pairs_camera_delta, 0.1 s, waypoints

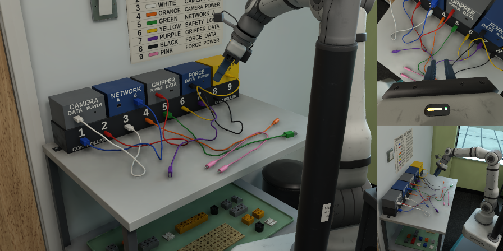R 86 -145 1220, -48 75 45, 19 -42 89, 20. Camera 574, -2 -91 -42

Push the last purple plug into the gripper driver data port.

position x=-3 y=+15 z=-47 rotation rx=-0.3 ry=-13.5 rz=-4.5
